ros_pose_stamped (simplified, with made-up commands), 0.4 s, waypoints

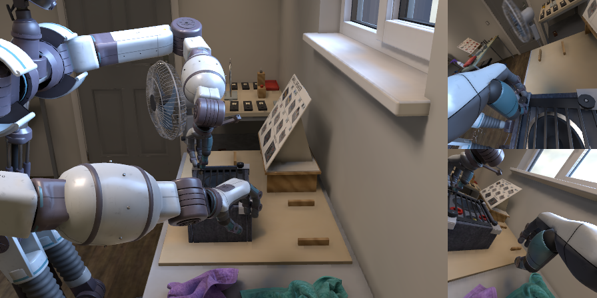R 631 -267 1036, 32 35 -88, 59 66 47, 36, tips 21 29 153, 34 86 155, 9 86 154. L 494 160 1006, -2 3 -100, 49 -87 -4, 13, tips 21 -41 152, 34 -76 154, 8 -73 154. Base. Camera 607 -1193 1588, -2 93 -37, 100 1 -3
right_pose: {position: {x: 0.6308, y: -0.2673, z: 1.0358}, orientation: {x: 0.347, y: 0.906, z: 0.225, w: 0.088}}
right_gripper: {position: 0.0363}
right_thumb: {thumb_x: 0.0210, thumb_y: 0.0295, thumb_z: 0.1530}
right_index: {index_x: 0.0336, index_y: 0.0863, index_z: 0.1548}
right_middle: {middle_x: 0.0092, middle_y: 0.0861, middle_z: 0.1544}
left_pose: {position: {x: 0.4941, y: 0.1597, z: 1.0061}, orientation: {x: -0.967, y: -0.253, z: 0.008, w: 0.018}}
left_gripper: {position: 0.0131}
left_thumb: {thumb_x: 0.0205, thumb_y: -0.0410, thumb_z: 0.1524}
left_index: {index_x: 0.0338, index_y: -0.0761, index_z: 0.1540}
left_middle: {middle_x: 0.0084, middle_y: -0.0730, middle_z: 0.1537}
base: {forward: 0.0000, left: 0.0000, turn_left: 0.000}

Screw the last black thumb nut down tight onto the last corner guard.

right_pose: {position: {x: 0.6312, y: -0.2670, z: 1.0356}, orientation: {x: 0.347, y: 0.906, z: 0.225, w: 0.088}}
right_thumb: {thumb_x: 0.0212, thumb_y: 0.0288, thumb_z: 0.1532}
right_index: {index_x: 0.0338, index_y: 0.0871, index_z: 0.1548}
right_middle: {middle_x: 0.0092, middle_y: 0.0866, middle_z: 0.1551}
left_pose: {position: {x: 0.4948, y: 0.1611, z: 1.0088}, orientation: {x: -0.963, y: -0.268, z: 0.008, w: 0.019}}
left_gripper: {position: 0.0153}
left_thumb: {thumb_x: 0.0205, thumb_y: -0.0399, thumb_z: 0.1524}
left_index: {index_x: 0.0338, index_y: -0.0771, index_z: 0.1540}
left_middle: {middle_x: 0.0084, middle_y: -0.0740, middle_z: 0.1537}
base: {forward: 0.0001, left: 0.0000, turn_left: 0.000}
